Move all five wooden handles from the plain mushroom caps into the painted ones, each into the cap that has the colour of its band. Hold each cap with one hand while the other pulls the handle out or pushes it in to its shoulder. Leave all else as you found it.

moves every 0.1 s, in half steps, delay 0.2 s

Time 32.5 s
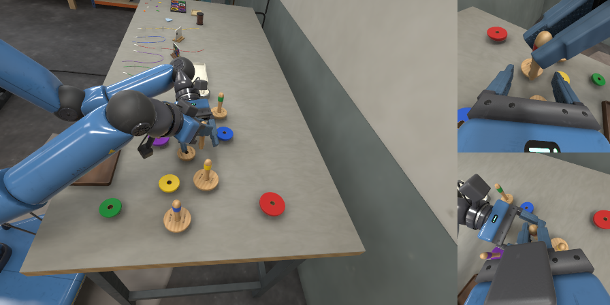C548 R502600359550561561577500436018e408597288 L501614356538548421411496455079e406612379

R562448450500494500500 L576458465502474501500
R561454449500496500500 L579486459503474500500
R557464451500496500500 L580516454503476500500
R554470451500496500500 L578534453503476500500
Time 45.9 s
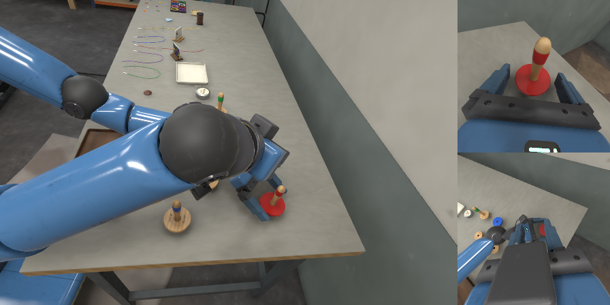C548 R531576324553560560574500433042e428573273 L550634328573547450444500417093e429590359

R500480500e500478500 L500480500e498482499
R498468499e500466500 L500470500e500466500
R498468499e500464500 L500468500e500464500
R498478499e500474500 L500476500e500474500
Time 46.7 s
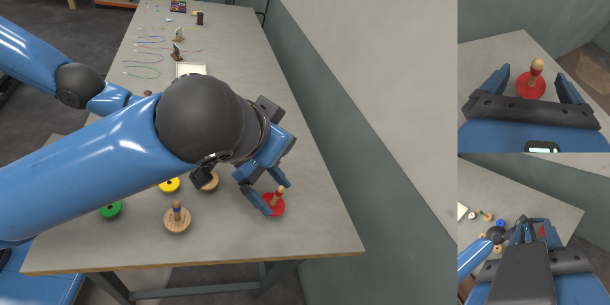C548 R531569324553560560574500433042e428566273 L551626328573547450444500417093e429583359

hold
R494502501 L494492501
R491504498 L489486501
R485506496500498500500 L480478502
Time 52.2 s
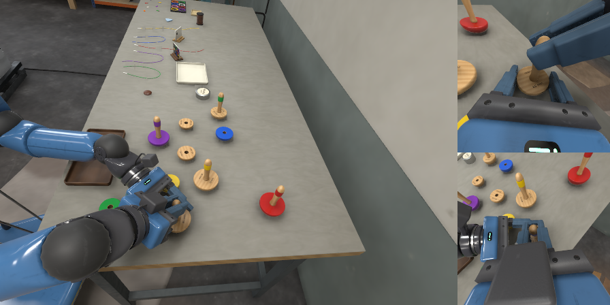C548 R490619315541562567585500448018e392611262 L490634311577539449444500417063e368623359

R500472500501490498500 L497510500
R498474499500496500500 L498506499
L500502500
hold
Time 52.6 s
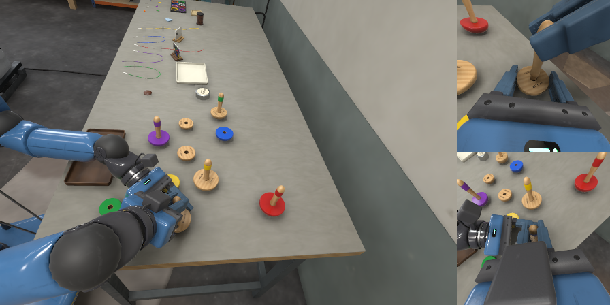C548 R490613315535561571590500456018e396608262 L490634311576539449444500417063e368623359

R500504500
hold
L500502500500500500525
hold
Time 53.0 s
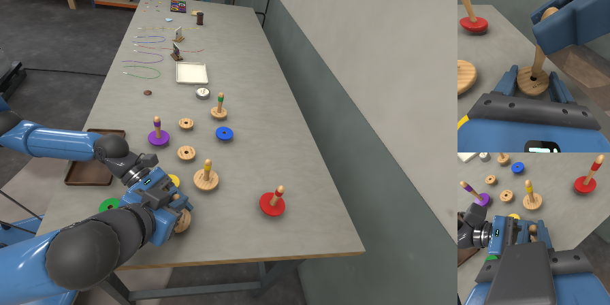C548 R489613315534562571590500456018e396608262 L491634311576539448444500417063e368623359

hold
hold
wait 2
R499500502 L497498500
R500496516 L488486508500498500500
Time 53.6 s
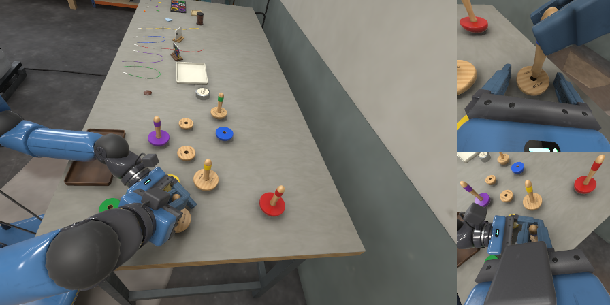C548 R490613315534562571590500456018e396608262 L491634311576539448444500417088e368623359

R500492531500502500500 L478472521
R502486548 L471460541500496503500
R502482564500504500500 L474452562502494504500
R505478575 L488456581502494504500
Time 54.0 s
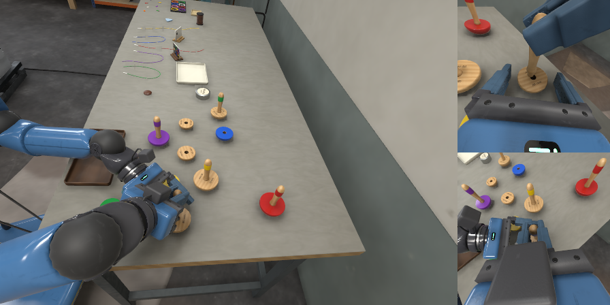C548 R490611321535562571590500456018e397607265 L486628316577540450446499416088e365623360

R507478579500504500500 L506462593502494504500
R510478581500506500500 L524470596502494504500
R513478584 L540476596502494504495
R517478587501504498500 L549482595503496503500
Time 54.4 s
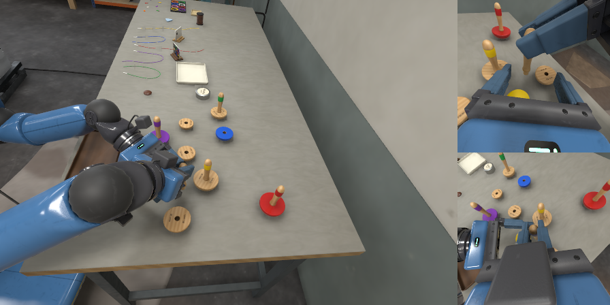C548 R491606338537562569588500452018e401603274 L487619335578543454450499414088e367623362

R519478586501506498500 L553488596503496503500
R522476586501506498500 L553496593503494503500
R525474589501504498500 L550504593503494503500
R527480587501504498500 L540520596502494501500
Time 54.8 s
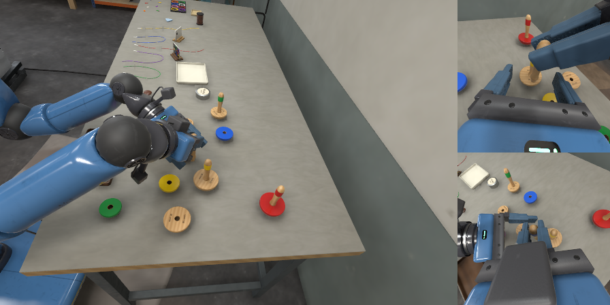C548 R495601355540561568586500450018e406594284 L497616354578545457452499412083e380620367

R526488581500506500500 L529534597502492501500
R519488571500506500500 L519534593502492501500
R513486560 L514526587
R507492545498504499500 L511520574500496500500
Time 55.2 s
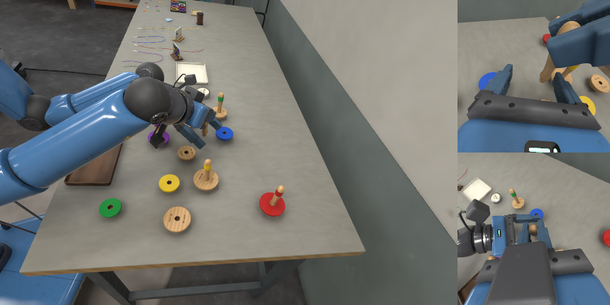C548 R501597376542561567584500446018e411582295 L505621377580547462457500410083e386617374

R506498531 L510516563500496500500
R502502523 L509514549502496501500
R501502514500502500500 L506510536
R501502508 L505506519
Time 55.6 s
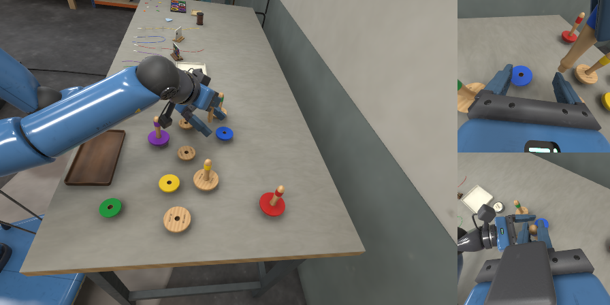C548 R503595384544561566583499445018e412575300 L508624390580547463458500409083e390614379

hold
hold
hold
R498502499
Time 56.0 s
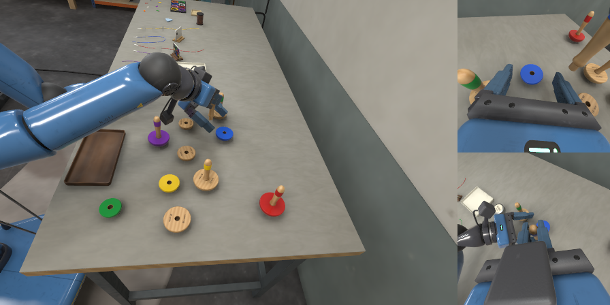C548 R503596385544561565583499444018e412574301 L508625394580547464459500409083e391614380

hold
hold
L514514493
L529526487
L531530487
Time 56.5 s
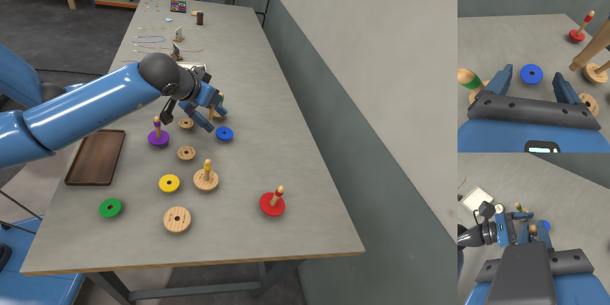C548 R503596385544561565583499444018e412574301 L509625394581547464459500409083e391613380

L527532489
L519530493
L511524493
L505512497
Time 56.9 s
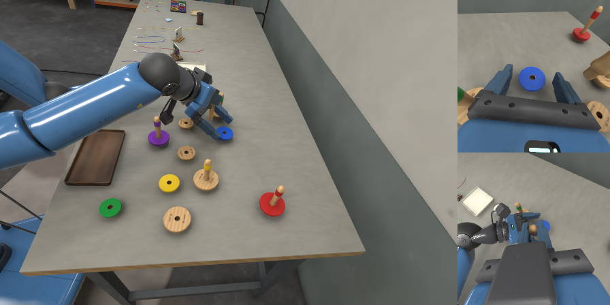C548 R503596385544561565583499444018e412574301 L515632391580547464459500409083e395612380

hold
hold
L498502499500498500460
L498502499500498500460
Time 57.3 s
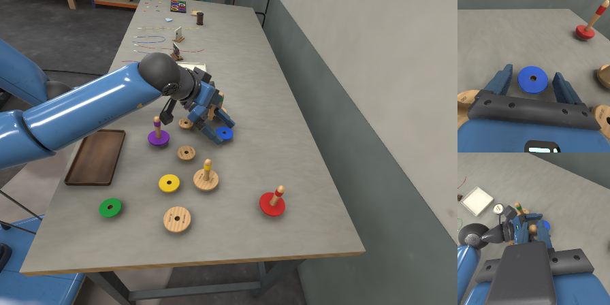C548 R503596385544561565583499444018e412574301 L516634391581547464459500409083e396611380

L500502500500500500460
hold
L500502500500500500460
L500502500500500500490
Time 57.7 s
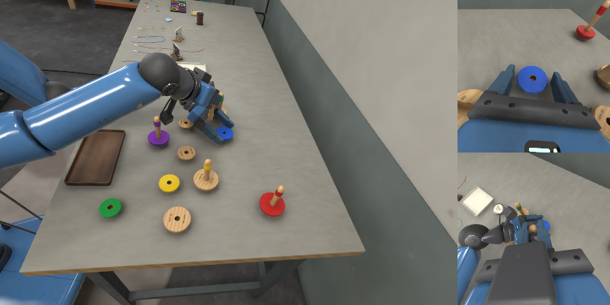C548 R503596385544561565583499444018e412574301 L516634391581547464460500408059e396611380

L500502500501500498490
L500502500500500500490
hold
L498502499500500500500
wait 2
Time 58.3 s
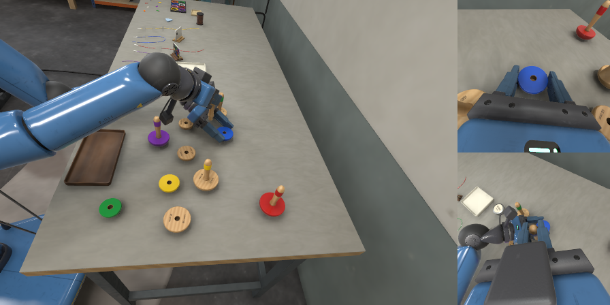C548 R503596385544561565583499444018e412574301 L516634391581547464460500408058e395612380

L500502500
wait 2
L489492494
L480482486
L471474479
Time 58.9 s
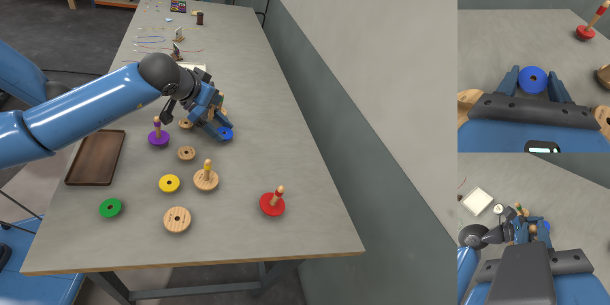C548 R503596385544561565583499444018e412574301 L515634390581547465460500408058e394612379

L465470473
L464470475
R500504500 L467472478
R501518498 L474478481
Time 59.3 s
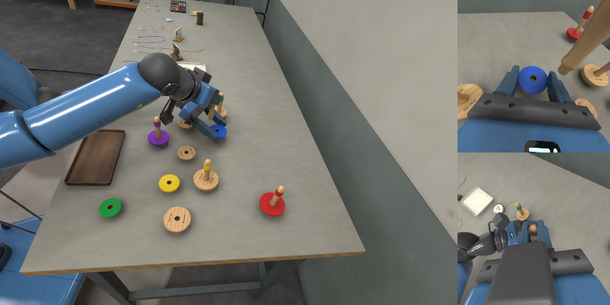C548 R503596385544561565583499444018e412574301 L508627385581547465460500408058e388616376

R501532498501500498500 L483486486
R501536498 L491492492
R500528500
R500514500
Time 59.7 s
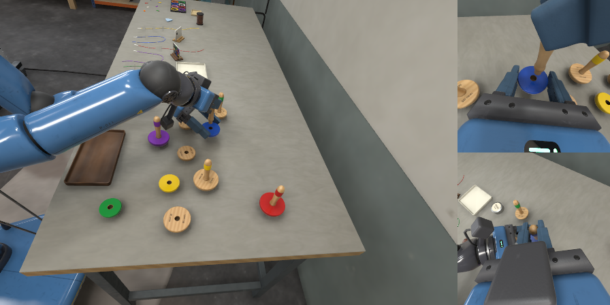C548 R503601385545561566583499444018e412575301 L504623382581547465460500408058e385617374

hold
hold
hold
R500502500
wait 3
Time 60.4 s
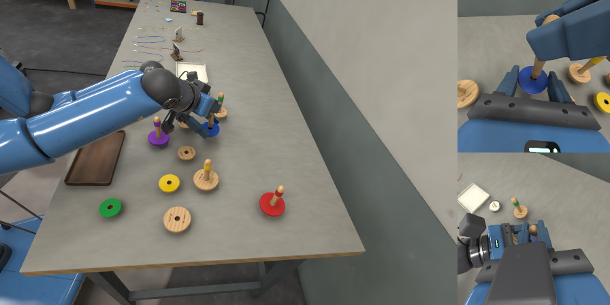C548 R503603385545561566583499444018e412576301 L504623382581547465460500408058e385617374

R499506502
R499512502
R499512502500498500500
R500510500500496500500
R500510500500494500500
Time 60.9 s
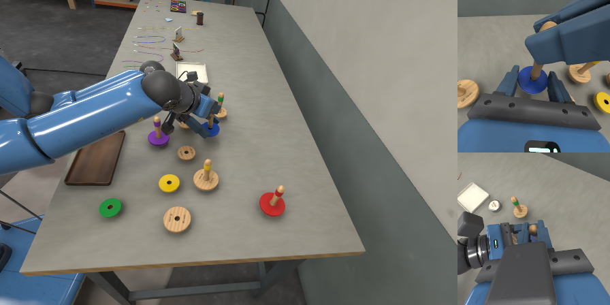C548 R503604385544561566583499445018e412576301 L504623382581547465460500408058e385617374

R500510500500492500500 L501500498
R498508499500494500500
hold
L498498499
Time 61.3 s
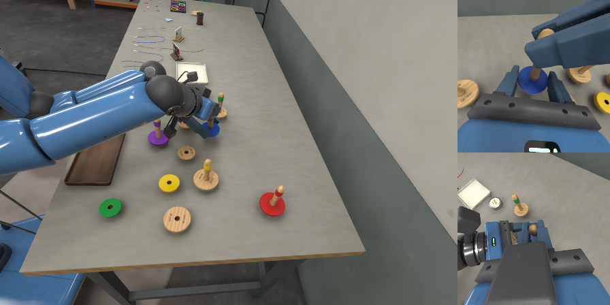C548 R503606385541561568586499449018e413574300 L504623382581547465460500408058e385617374

hold
R499506502502498501500
R497514500502490501500 L500498500
R497522500500484500500 L500496500500500497500
R497524500499496502500 L502494501
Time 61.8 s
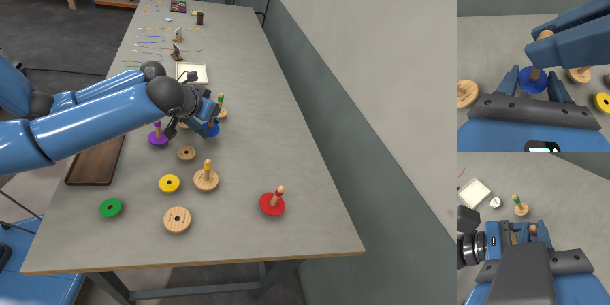C548 R503606385540560569587499450018e413573300 L504623382581547465460500408058e385617374

R497522497497510503500 L502492501
R494522498496516502500
R494520498497516503500 L500490500
R496522499497504503500
